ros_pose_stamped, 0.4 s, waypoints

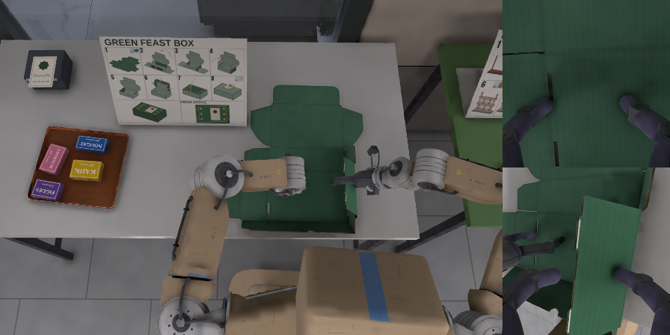R 417 -92 129, 16 42 -89, 10 -91 -41, 58, tips 0 -35 136, 0 39 142. L 433 76 18, 23 0 -97, 1 -100 0, 76, tips 0 46 146, 0 -46 146. Base. Camera 29 160 1297, 34 1 -94, 5 -100 1
right_pose: {position: {x: 0.4168, y: -0.0924, z: 0.1294}, orientation: {x: -0.972, y: -0.030, z: -0.088, w: 0.216}}
right_gripper: {position: 0.0576}
right_thumb: {thumb_x: 0.0000, thumb_y: -0.0348, thumb_z: 0.1361}
right_index: {index_x: 0.0000, index_y: 0.0394, index_z: 0.1417}
left_pose: {position: {x: 0.4327, y: 0.0759, z: 0.0178}, orientation: {x: 0.993, y: 0.004, z: 0.117, w: 0.002}}
left_gripper: {position: 0.0763}
left_thumb: {thumb_x: 0.0000, thumb_y: 0.0464, thumb_z: 0.1459}
left_index: {index_x: 0.0000, index_y: -0.0465, index_z: 0.1460}
base: {forward: 0.0000, left: 0.0000, turn_left: 0.000}

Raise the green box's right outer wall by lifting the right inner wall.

right_pose: {position: {x: 0.4182, y: -0.1035, z: 0.1804}, orientation: {x: -0.988, y: 0.005, z: -0.075, w: 0.133}}
right_gripper: {position: 0.0830}
right_thumb: {thumb_x: 0.0000, thumb_y: -0.0460, thumb_z: 0.1461}
right_index: {index_x: 0.0000, index_y: 0.0534, index_z: 0.1498}
left_pose: {position: {x: 0.4304, y: 0.0770, z: 0.0068}, orientation: {x: 0.994, y: -0.003, z: 0.113, w: -0.002}}
left_gripper: {position: 0.0612}
left_thumb: {thumb_x: 0.0000, thumb_y: 0.0441, thumb_z: 0.1464}
left_index: {index_x: 0.0000, index_y: -0.0406, index_z: 0.1473}
base: {forward: 0.0003, left: -0.0002, turn_left: 0.000}
